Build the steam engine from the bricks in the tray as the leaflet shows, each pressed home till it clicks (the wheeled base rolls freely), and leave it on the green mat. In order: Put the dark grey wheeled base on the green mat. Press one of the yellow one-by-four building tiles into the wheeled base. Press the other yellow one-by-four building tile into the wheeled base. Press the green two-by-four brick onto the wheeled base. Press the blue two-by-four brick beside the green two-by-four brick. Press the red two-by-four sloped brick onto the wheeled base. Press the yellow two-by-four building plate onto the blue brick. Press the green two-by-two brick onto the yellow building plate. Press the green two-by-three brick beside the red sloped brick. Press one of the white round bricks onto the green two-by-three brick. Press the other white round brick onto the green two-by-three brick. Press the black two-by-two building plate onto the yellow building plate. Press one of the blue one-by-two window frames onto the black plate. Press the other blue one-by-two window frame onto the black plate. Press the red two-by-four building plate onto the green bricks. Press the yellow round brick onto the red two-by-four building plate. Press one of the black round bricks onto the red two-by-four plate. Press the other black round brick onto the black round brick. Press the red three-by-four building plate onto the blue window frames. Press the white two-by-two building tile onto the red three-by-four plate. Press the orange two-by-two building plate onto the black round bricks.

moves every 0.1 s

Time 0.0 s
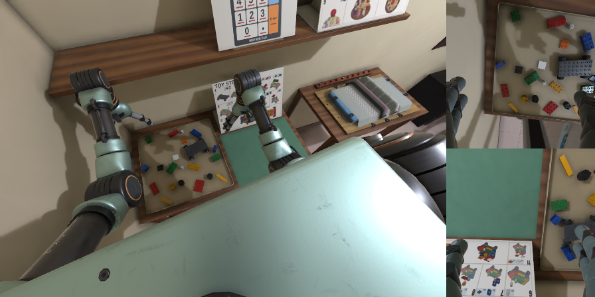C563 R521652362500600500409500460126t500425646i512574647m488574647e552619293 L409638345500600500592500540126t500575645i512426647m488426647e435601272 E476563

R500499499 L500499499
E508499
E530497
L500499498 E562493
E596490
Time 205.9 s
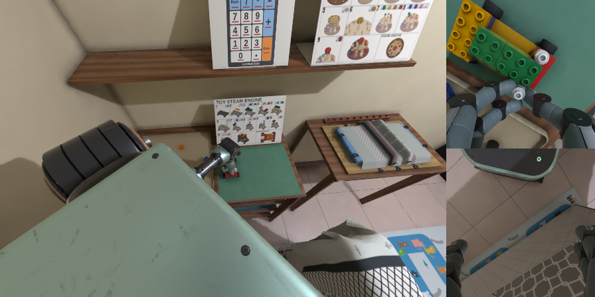C556 R570746186500600500548500587126t500425646i512574647m488574647e536619163 L505698352497600506559506420003t500511645i512486646m488495643e455625291 E544556

L500500500
L500501500
L500502500
L499503500
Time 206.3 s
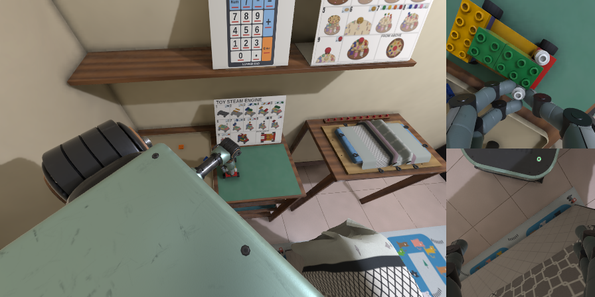C556 R570746186500600500548500587126t500425646i512574647m488574647e536619163 L505698353497600506559506420003t500511645i512486646m488495643e455625292 E544556

L499503500
L499503499
L499503499
L499504499
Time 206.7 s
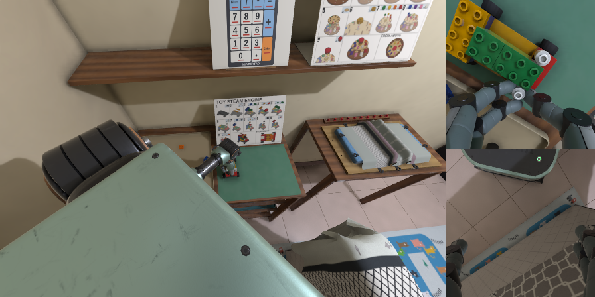C556 R570746186500600500548500587126t500425646i512574647m488574647e536619163 L506699353497600506559507420003t500511645i512486646m488495643e455625292 E544556

L500504499
L500504499
L499503499
hold
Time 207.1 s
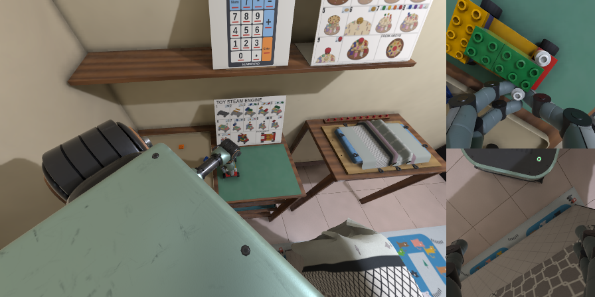C556 R570746186500600500548500587126t500425646i512574647m488574647e536619163 L506700353497600506559507420003t500510645i512486646m488495643e455625292 E544556

hold
hold
hold
hold
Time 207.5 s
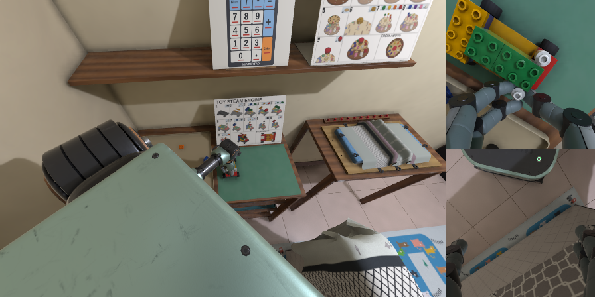C556 R570746186500600500548500587126t500425646i512574647m488574647e536619163 L506700353497600506559507420003t500510645i512486646m488495643e455625292 E544556

L500500499t500495498i500511496
L500499499t500499500i500503499
L500499499t500501500i500499500m500499500
Lt500502500i500498500m500497500
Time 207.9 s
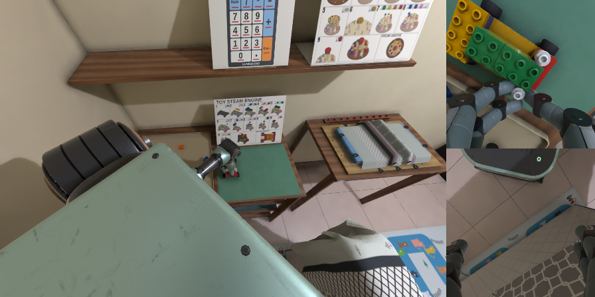C556 R570746186500600500548500587126t500425646i512574647m488574647e536619163 L506699353497600506559507420004t500511645i512485647m488495643e455625292 E544556

L499499499t500503500i500497500m500496501
Lt500506500i500495500m500493501
L498498500t500506500m500491502
L498497500t500505500i500499500m500491502
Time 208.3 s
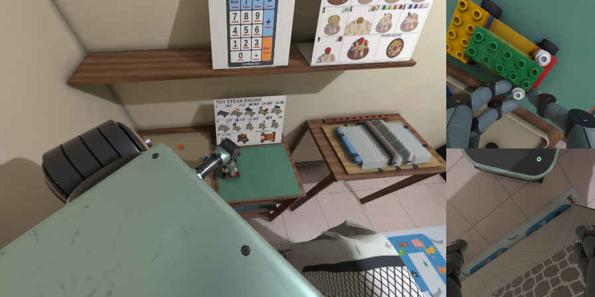C556 R570746186500600500548500587126t500425646i512574647m488574647e536619163 L505699353497600506559506420016t500517645i512480647m488488644e455625292 E544556

L499493500
L500488499m500496501
L500484500
L499484500m500498501
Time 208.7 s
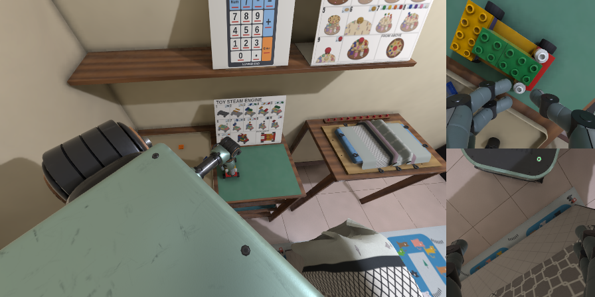C556 R570746186500600500548500587126t500425646i512574647m488574647e536619163 L505695352497600506559506420021t500520645i512481647m488482646e454625291 E544556

L499489500
hold
hold
hold
Lt500503502i500497501m500497501
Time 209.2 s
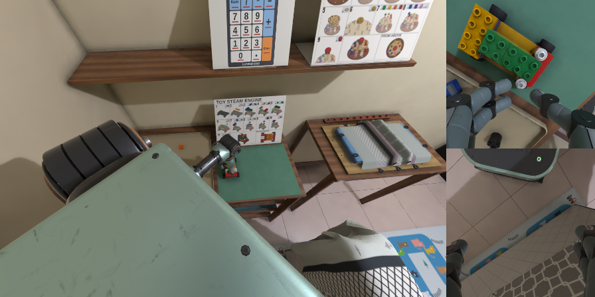C556 R570746186500600500548500587126t500425646i512574647m488574647e536619163 L505692353497600506559507420022t500520645i512481647m488481647e453625292 E544556

Lt500516505i500484504m500484504
Lt500535505i500465504m500467504
Lt500542500i500458500m500454499
Lt500536496i500462496
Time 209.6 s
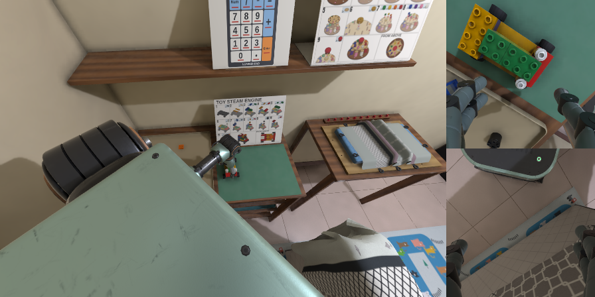C556 R570746186500600500548500587126t500425646i512574647m488574647e536619163 L505692353497600506559506420098t500558650i512443651m488442650e453625292 E544556

Li500476495m500476495
Lt500513496
hold
Lt500504499
